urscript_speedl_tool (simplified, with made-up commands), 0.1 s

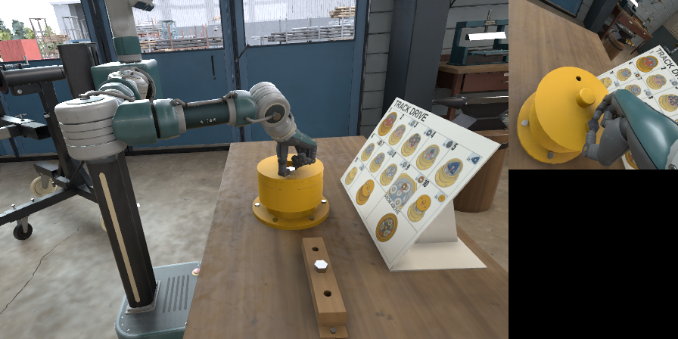R 77 321 695, -1 100 1, 67 0 74, 10, tips 17 28 106, 18 61 107, 6 44 74, -10 40 65, -21 39 59. Base. Camera 453, -2 40 92, 100 6 0

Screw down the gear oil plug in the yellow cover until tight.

speedl(in_tool([-0.004, -0.006, 0.002, 0.01, 0.00, 1.56]), a=5)
rq_move(255)
set_thumb([0.000, 0.000, 0.000])
set_index([0.000, 0.000, 0.000])
set_middle([0.000, 0.000, 0.000])
set_ring([0.000, 0.000, 0.000])
set_little([0.004, 0.005, -0.009])
set_base([0.000, 0.000, 0.00])
